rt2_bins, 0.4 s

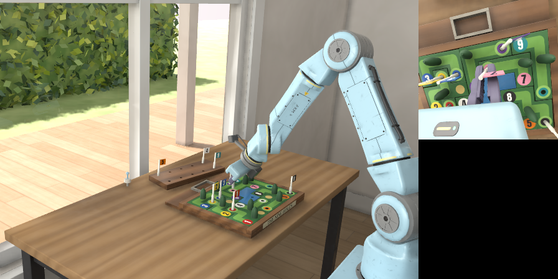R 575 -79 847, 58 -6 -81, -1 -100 6, 7. Base. Camera -131 1047 1407, 56 -77 -31, -80 -60 5

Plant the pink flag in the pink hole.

0 127 128 127 128 128 128 228 128 128 128
